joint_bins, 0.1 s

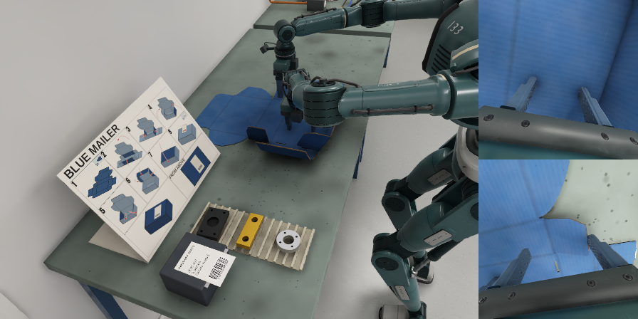R joints 75 18 -77 56 76 -88 37, 590 -137 49, 0 4 -100, 0 -100 -4, 96. L joints 88 23 -110 87 95 -58 -27, 476 39 16, 0 -21 -98, -100 -1 0, 70. Torso joints 415. Base. Camera 195 972 773, 37 -65 -67, -91 -40 -11

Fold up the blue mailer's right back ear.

131 126 126 126 132 127 130 221 128 128 128 128 128 128 128 163 128 128 128 128
